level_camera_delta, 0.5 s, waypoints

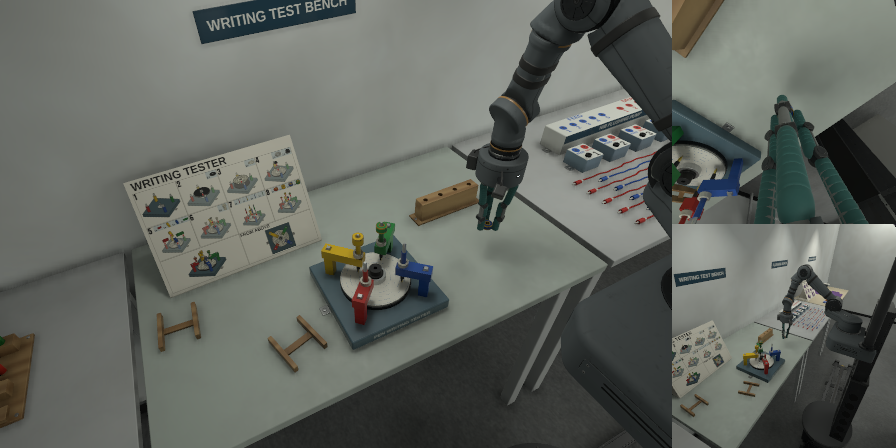R 328 678 745, 1 100 0, 91 -1 42, 24. Base. Camera 786, -4 66 75, 100 7 0

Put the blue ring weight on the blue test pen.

R348413418500500500495 B500500500
